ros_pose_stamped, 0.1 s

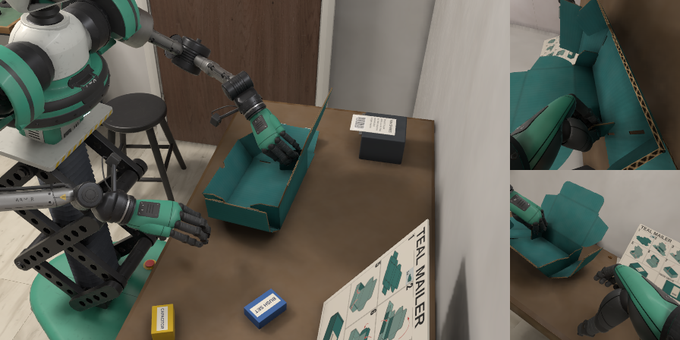R 452 -218 65, 23 31 -92, 93 20 30, 86, tips 15 -3 125, 21 97 126, 4 97 125, -12 98 122, -27 95 107. L 576 121 40, 59 24 -77, -40 92 -2, 0, tips 11 -39 123, 22 -50 125, 5 -51 124, -13 -53 121, -27 -49 109. Base. Camera 870 -901 861, -27 73 -63, 94 33 -2
right_pose: {position: {x: 0.4519, y: -0.2181, z: 0.0654}, orientation: {x: -0.600, y: -0.775, z: -0.197, w: 0.006}}
right_gripper: {position: 0.0856}
right_thumb: {thumb_x: 0.0149, thumb_y: -0.0034, thumb_z: 0.1247}
right_index: {index_x: 0.0211, index_y: 0.0970, index_z: 0.1256}
right_middle: {middle_x: 0.0040, middle_y: 0.0974, middle_z: 0.1252}
right_ring: {ring_x: -0.0121, ring_y: 0.0978, ring_z: 0.1219}
right_little: {little_x: -0.0268, little_y: 0.0945, little_z: 0.1071}
left_pose: {position: {x: 0.5760, y: 0.1212, z: 0.0397}, orientation: {x: -0.195, y: 0.919, z: 0.061, w: 0.336}}
left_gripper: {position: 0.0000}
left_thumb: {thumb_x: 0.0113, thumb_y: -0.0388, thumb_z: 0.1230}
left_index: {index_x: 0.0216, index_y: -0.0497, index_z: 0.1255}
left_middle: {middle_x: 0.0045, middle_y: -0.0515, middle_z: 0.1242}
left_ring: {ring_x: -0.0127, ring_y: -0.0530, ring_z: 0.1206}
left_little: {little_x: -0.0274, little_y: -0.0493, little_z: 0.1093}
base: {forward: 0.0000, left: 0.0000, turn_left: 0.000}

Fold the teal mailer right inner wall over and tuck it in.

right_pose: {position: {x: 0.4537, y: -0.1847, z: 0.0657}, orientation: {x: -0.622, y: -0.754, z: -0.212, w: -0.016}}
right_gripper: {position: 0.0851}
right_thumb: {thumb_x: 0.0151, thumb_y: -0.0026, thumb_z: 0.1244}
right_middle: {middle_x: 0.0040, middle_y: 0.0972, middle_z: 0.1252}
right_ring: {ring_x: -0.0121, ring_y: 0.0976, ring_z: 0.1219}
right_little: {little_x: -0.0276, little_y: 0.0978, little_z: 0.1052}
left_pose: {position: {x: 0.5764, y: 0.1236, z: 0.0250}, orientation: {x: -0.194, y: 0.923, z: 0.066, w: 0.325}}
left_gripper: {position: 0.0003}
left_thumb: {thumb_x: 0.0195, thumb_y: -0.0708, thumb_z: 0.1068}
left_index: {index_x: 0.0192, index_y: -0.0309, index_z: 0.1159}
left_middle: {middle_x: 0.0049, middle_y: -0.0428, middle_z: 0.1197}
left_ring: {ring_x: -0.0123, ring_y: -0.0506, ring_z: 0.1197}
left_little: {little_x: -0.0271, little_y: -0.0500, little_z: 0.1093}
base: {forward: -0.0001, left: 0.0000, turn_left: 0.000}
